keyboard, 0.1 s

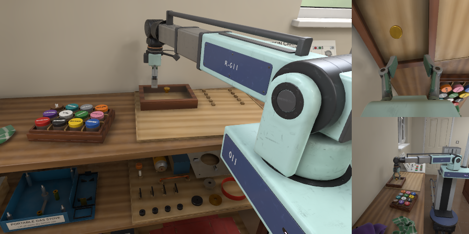R -79 379 990, -1 100 -1, 6 -1 -100, 62. Base. Camera 487, 2 49 87, 100 -4 0

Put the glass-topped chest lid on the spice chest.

> d9 w5 q1
